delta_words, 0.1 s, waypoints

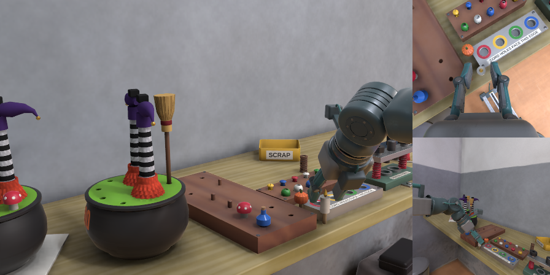R 209 310 801, -9 76 64, 99 0 14, 35. Camera 1152, -1 24 97, 100 3 0

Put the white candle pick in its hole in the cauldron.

R left 1 down 5 away 4 tipaway 0
